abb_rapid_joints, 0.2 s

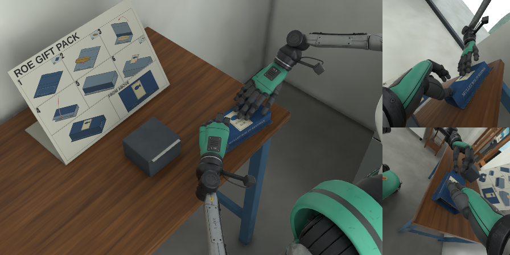R joints 86 33 -103 60 138 -60 -89, 561 -123 834, 0 10 -99, -8 99 10, 29, tips 55 104 74, 28 142 99, 9 153 102, -17 143 100, -40 123 85. L joints 13 34 -28 102 -69 14 102, 536 60 882, 57 -54 -62, -44 43 -79, 21, tips 15 -29 125, 23 -65 125, 6 -65 125, -10 -40 66, -22 -39 60. Torso joints 260. Base. Camera -135 641 1953, 52 -37 -77, -58 -81 -1
T_ROB_R: MoveAbsJ [86.2,33.4,-102.7,59.5,138.1,-60.2,-88.6], vmax, fine, tool0;
T_ROB_R: g_MoveTo 28.8;
T_ROB_R: Set_thumb [55.2,103.7,74.2];
T_ROB_R: Set_index [27.5,141.6,99.3];
T_ROB_R: Set_middle [9.2,153.4,101.9];
T_ROB_R: Set_ring [-16.6,142.6,99.9];
T_ROB_R: Set_little [-39.5,122.5,85.0];
T_ROB_L: MoveAbsJ [13.2,33.7,-27.7,102.5,-69.2,14.4,102.1], vmax, fine, tool0;
T_ROB_L: g_MoveTo 21.3;
T_ROB_L: Set_thumb [14.8,-28.9,124.7];
T_ROB_L: Set_index [23.4,-65.1,125.2];
T_ROB_L: Set_middle [6.4,-65.3,125.0];
T_ROB_L: Set_ring [-9.7,-40.2,66.2];
T_ROB_L: Set_little [-21.6,-39.1,59.8];
Set_torso [259.7];
Set_base [0.0,0.0,0.0];

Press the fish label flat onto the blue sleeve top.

T_ROB_R: MoveAbsJ [88.8,33.9,-103.7,61.3,136.7,-60.5,-85.0], vmax, fine, tool0;
T_ROB_R: g_MoveTo 23.2;
T_ROB_R: Set_thumb [55.3,103.7,74.2];
T_ROB_R: Set_index [25.5,137.6,102.3];
T_ROB_R: Set_middle [5.2,145.4,111.0];
T_ROB_R: Set_ring [-17.9,140.8,101.8];
T_ROB_L: MoveAbsJ [13.2,33.4,-27.7,102.1,-69.2,14.6,101.8], vmax, fine, tool0;
T_ROB_L: g_MoveTo 29.1;
T_ROB_L: Set_thumb [14.8,-20.9,124.8];
T_ROB_L: Set_index [23.7,-64.4,125.5];
T_ROB_L: Set_middle [6.3,-64.8,125.3];
T_ROB_L: Set_ring [-9.8,-40.5,66.6];
T_ROB_L: Set_little [-21.4,-39.1,60.0];
Set_base [0.2,0.1,0.0];
